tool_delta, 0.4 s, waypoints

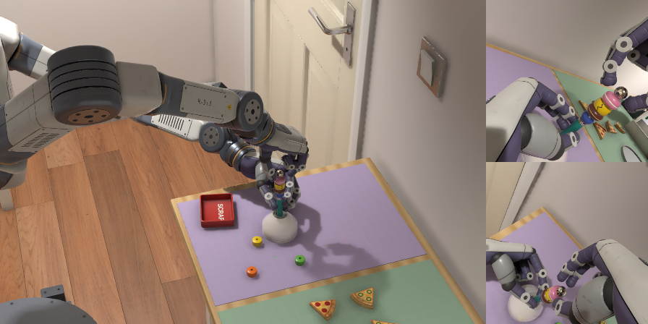R 65 1008 1197, 0 100 0, 86 0 50, 22, tips 15 29 125, 23 65 126, 6 65 125, -10 41 66, -22 39 59. L 65 1097 1204, 10 21 -97, -99 1 -10, 6, tips 14 -35 125, 24 -56 126, 6 -57 125, -10 -43 56, -22 -42 51. Camera 1973, -1 63 77, 100 1 0

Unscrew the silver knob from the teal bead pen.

R500501501500500549501t500500500i500500500m500500500r500500500l500500500 L500500500500500500494t501482493i498511495m500507497r500500500l500500500
